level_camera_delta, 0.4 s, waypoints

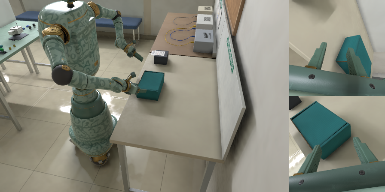R -38 775 1031, 61 54 58, 68 2 -73, 68. L -37 813 1464, 79 48 -38, 8 -69 -72, 43. Base. Camera 919, -1 63 78, 100 2 0

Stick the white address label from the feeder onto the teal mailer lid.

R466487442500533497500 L512494618465467514500 B500500500
